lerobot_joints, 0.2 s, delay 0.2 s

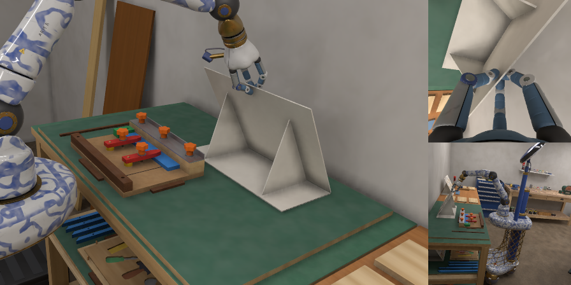R joints -10 30 -38 79 37 52 -41, 669 -127 273, 50 2 -86, 86 6 50, 0, tips 0 -9 146, 5 4 145, -6 4 143. Torso joints 531. Base. Camera -126 -945 593, 59 71 -39, 79 -61 8
{"j1.pos": -9.8, "j2.pos": 29.6, "j3.pos": -37.7, "j4.pos": 79.4, "j5.pos": 37.4, "j6.pos": 52.0, "j7.pos": -40.7, "grip.pos": 0, "thumb_x.pos": 0.0, "thumb_y.pos": -8.7, "thumb_z.pos": 145.7, "index_x.pos": 4.6, "index_y.pos": 4.5, "index_z.pos": 145.0, "middle_x.pos": -6.1, "middle_y.pos": 4.3, "middle_z.pos": 143.3, "t1.pos": 531.0, "forward.pos": 0.0, "left.pos": 0.0, "turn_left.pos": 0.0}

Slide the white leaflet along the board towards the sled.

{"j1.pos": -16.8, "j2.pos": 28.3, "j3.pos": -38.1, "j4.pos": 81.4, "j5.pos": 34.0, "j6.pos": 49.6, "j7.pos": -33.9, "grip.pos": 10, "thumb_x.pos": -1.0, "thumb_y.pos": 12.3, "thumb_z.pos": 131.8, "index_x.pos": -11.4, "index_y.pos": -14.5, "index_z.pos": 130.0, "middle_x.pos": 13.2, "middle_y.pos": -7.1, "middle_z.pos": 128.6, "t1.pos": 531.0, "forward.pos": 0.0, "left.pos": -0.1, "turn_left.pos": 0.0}
